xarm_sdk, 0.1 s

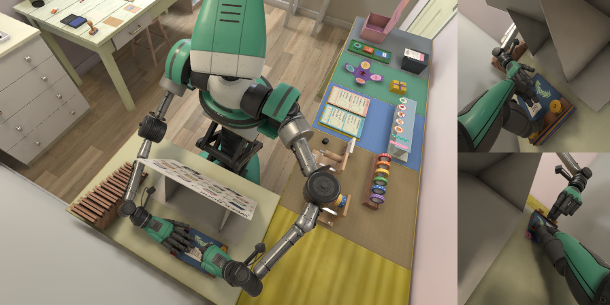R 567 86 774, -6 37 -93, -9 92 38, 30, tips 55 104 75, 27 143 97, 4 153 102, -18 145 98, -40 123 85. L 562 262 854, 9 -12 -99, 11 99 -11, 32, tips 15 -24 124, 23 -71 126, 6 -70 125, -10 -40 66, -22 -39 59. Base. Camera 620 309 1739, -44 -23 -87, -54 84 5
right.set_servo_cartesian([566.9, 85.8, 774.2, 157.8, -1.4, -174.0])
right.set_gripper_position(262)
right.move_thumb(55.2, 103.7, 74.5)
right.move_index(26.5, 143.2, 97.5)
right.move_middle(4.1, 153.4, 102.0)
right.move_ring(-17.8, 144.8, 97.6)
right.move_little(-39.6, 122.7, 85.3)
left.set_servo_cartesian([562.1, 261.9, 853.7, -173.6, 5.9, 174.4])
left.set_gripper_position(282)
left.move_thumb(15.1, -23.6, 124.5)
left.move_index(23.5, -70.7, 125.6)
left.move_middle(5.8, -70.3, 125.3)
left.move_ring(-10.0, -40.1, 66.1)
left.move_little(-21.7, -39.3, 59.1)
base.move(0.0, 0.0, 0.0)

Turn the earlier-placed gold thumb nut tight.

right.set_servo_cartesian([566.6, 81.5, 755.4, 162.5, -3.1, -174.6])
right.set_gripper_position(131)
right.move_index(26.5, 144.2, 93.5)
right.move_middle(1.5, 131.3, 120.8)
right.move_ring(-16.6, 134.6, 107.6)
right.move_little(-39.6, 122.5, 85.4)
left.set_servo_cartesian([578.6, 277.2, 851.4, -173.5, 5.5, 174.3])
left.move_thumb(14.6, -23.2, 124.7)
left.move_index(23.5, -70.8, 125.6)
left.move_middle(5.7, -70.8, 125.3)
left.move_ring(-10.0, -40.0, 65.7)
left.move_little(-21.4, -39.3, 59.2)
base.move(-0.1, -0.1, 0.0)
